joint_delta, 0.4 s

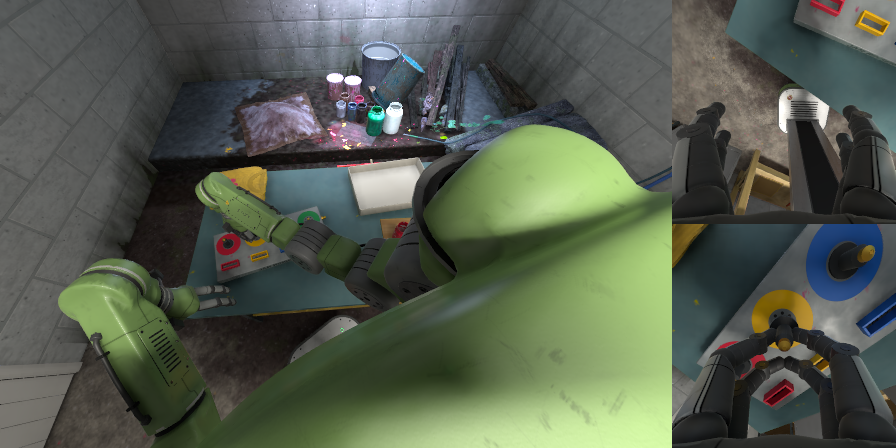R joints -21 19 36 41 139 120 -48, 565 -10 76, -2 0 -100, -88 -47 2, 12, tips 18 -13 146, 18 15 146, -18 6 144, -18 -6 144. L joints -4 -62 96 83 109 161 -157, 345 180 213, 0 0 -100, 0 -100 0, 126, tips 18 74 147, 18 -74 147, -18 -74 147, -18 74 147. Torso joints 790. Base. Head -37 60. Camera 87 -38 799, 39 -30 -87, -60 -80 0

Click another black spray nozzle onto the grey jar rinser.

R499500495505505489507488t500510496i500485494m500493497r500507497 L501501500498501500499500 B500500500
